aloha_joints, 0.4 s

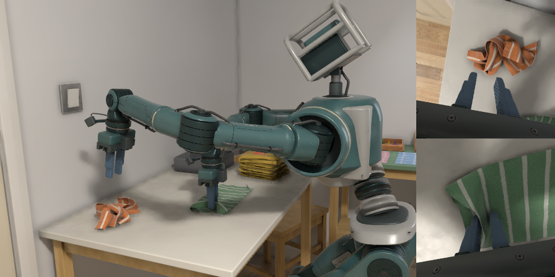R joints 91 -12 -95 78 -88 85 -94, 372 153 798, 0 0 -100, 5 -100 0, 16. L joints 106 50 -94 71 -88 91 -159, 579 365 940, 20 1 -98, 0 -100 -1, 29. Torso joints 251. Base. Camera -162 1244 1237, 44 -88 -19, -90 -44 -4
[1.851, 0.867, -1.643, 1.238, -1.527, 1.584, -2.772, 0.27, 1.590, -0.205, -1.655, 1.360, -1.534, 1.487, -1.632, 0.14, 0.251, 0.000, 0.000, 0.000]

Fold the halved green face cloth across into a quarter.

[1.851, 0.867, -1.643, 1.238, -1.527, 1.584, -2.772, 0.27, 1.585, -0.292, -1.653, 1.250, -1.531, 1.492, -1.655, 0.14, 0.251, 0.000, 0.000, 0.000]
